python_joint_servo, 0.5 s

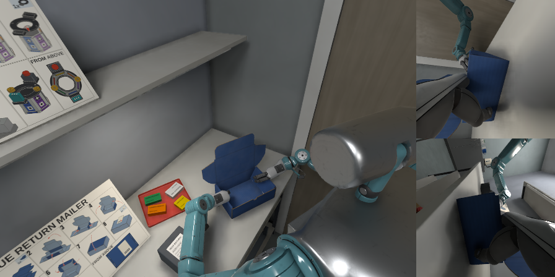R joints 25 32 -24 95 89 -52 -102, 524 -132 37, 59 35 -72, -17 94 31, 27, tips 15 28 125, 21 73 126, 4 68 125. L joints 36 32 -39 93 79 -48 -91, 537 92 24, 57 -25 -78, 19 97 -17, 8, tips 12 -38 121, 21 -60 123, 4 -61 124. Torso joints 271. Base. Camera -23 421 881, 70 -37 -61, -51 -86 -6
right.servo_j([0.443, 0.557, -0.411, 1.653, 1.552, -0.913, -1.782])
right.gripper.move(0.027)
right.move_thumb(0.015, 0.028, 0.125)
right.move_index(0.021, 0.073, 0.126)
right.move_middle(0.004, 0.068, 0.125)
left.servo_j([0.633, 0.553, -0.687, 1.615, 1.377, -0.830, -1.581])
left.gripper.move(0.008)
left.move_thumb(0.012, -0.038, 0.121)
left.move_index(0.021, -0.060, 0.123)
left.move_middle(0.004, -0.061, 0.124)
torso.move(0.271)
base.move(0.000, 0.000, 0.000)

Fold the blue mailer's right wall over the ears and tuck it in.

right.servo_j([0.445, 0.556, -0.412, 1.648, 1.553, -0.915, -1.785])
right.gripper.move(0.004)
right.move_thumb(0.018, 0.054, 0.115)
right.move_index(0.021, 0.053, 0.120)
right.move_middle(0.005, 0.056, 0.122)
left.servo_j([0.620, 0.548, -0.690, 1.601, 1.374, -0.813, -1.615])
left.gripper.move(0.006)
left.move_thumb(0.012, -0.039, 0.120)
left.move_middle(0.004, -0.060, 0.124)
